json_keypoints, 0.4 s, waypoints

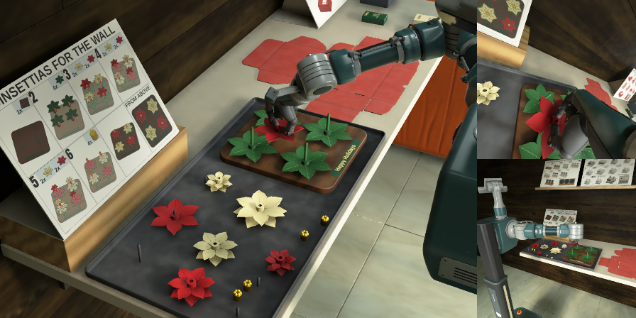R 540 -345 107, 0 -1 -100, 86 -50 0, 5, tips 18 32 107, 18 59 108, 7 45 63, -10 42 56, -22 41 51. Base. Camera 32 806 955, 38 -71 -60, -88 -47 -1
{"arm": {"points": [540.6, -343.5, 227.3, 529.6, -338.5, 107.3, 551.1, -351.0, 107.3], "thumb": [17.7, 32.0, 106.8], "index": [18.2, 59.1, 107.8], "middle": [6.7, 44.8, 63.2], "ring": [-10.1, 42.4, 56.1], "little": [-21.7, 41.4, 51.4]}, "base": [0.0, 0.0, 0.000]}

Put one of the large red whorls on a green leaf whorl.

{"arm": {"points": [475.5, -497.7, 220.9, 466.3, -493.6, 100.9, 483.6, -503.7, 100.9], "thumb": [17.9, 37.1, 103.7], "index": [19.4, 50.9, 103.6], "middle": [6.8, 44.4, 63.2], "ring": [-10.5, 42.0, 56.6], "little": [-21.2, 41.2, 52.0]}, "base": [0.2, -0.1, 0.000]}
